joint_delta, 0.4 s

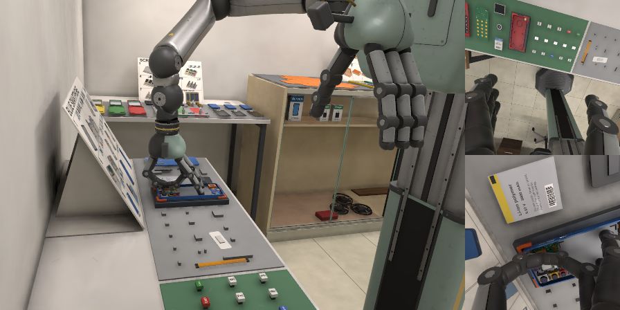R joints 84 51 -119 95 -57 -5 -24, 477 -331 886, -3 1 -100, -92 40 3, 0, tips 0 -7 128, 23 87 141, 0 4 130, -23 88 140. L joints 138 40 -126 131 -65 24 -95, 408 197 1190, 0 0 -100, 0 -100 0, 126, tips 0 76 145, 23 -74 147, 0 -74 147, -23 -74 147. Torso joints 879. Base. Camera 769 556 1282, -45 -84 -30, -89 44 9

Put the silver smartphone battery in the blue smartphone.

R534535487544497485362500t500486503i500509494m500511501r500509494 L501501501501500501501500 B500500500
